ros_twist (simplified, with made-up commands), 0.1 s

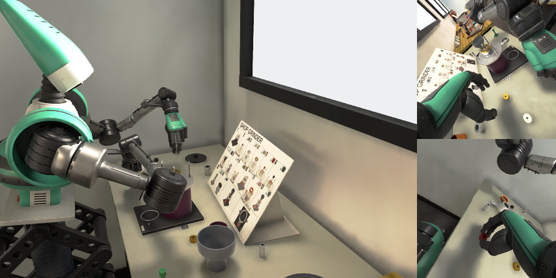R 267 137 60, 1 0 -100, 8 100 0, 11, tips 15 32 124, 24 59 126, 6 58 125, -10 41 57, -21 41 52. L 457 151 168, 0 -1 -100, -1 100 -1, 55, tips 15 -12 124, 24 -82 126, 6 -81 125, -10 -40 66, -22 -39 60. Base. Camera 153 -1034 651, 34 88 -35, 93 -37 -2

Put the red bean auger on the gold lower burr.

right_twist: {linear: {x: 0.084, y: -0.126, z: 0.161}, angular: {x: 0.00, y: 0.00, z: 0.00}}
right_gripper: {position: 0.000}
right_thumb: {thumb_x: 0.000, thumb_y: 0.000, thumb_z: 0.000}
right_index: {index_x: 0.000, index_y: 0.000, index_z: 0.000}
right_middle: {middle_x: 0.000, middle_y: 0.000, middle_z: 0.000}
right_ring: {ring_x: -0.008, ring_y: 0.010, ring_z: -0.011}
right_little: {little_x: -0.004, little_y: 0.010, little_z: -0.006}
left_twist: {linear: {x: 0.002, y: 0.000, z: -0.003}, angular: {x: 0.00, y: 0.00, z: 0.00}}
left_gripper: {position: 0.055}
left_thumb: {thumb_x: 0.000, thumb_y: 0.000, thumb_z: 0.000}
left_index: {index_x: 0.000, index_y: 0.000, index_z: 0.000}
left_middle: {middle_x: 0.000, middle_y: 0.000, middle_z: 0.000}
left_ring: {ring_x: 0.000, ring_y: 0.000, ring_z: 0.000}
left_little: {little_x: 0.000, little_y: 0.000, little_z: 0.000}
cmd_vel: {linear: {x: 0.000, y: 0.000}, angular: {z: 0.00}}
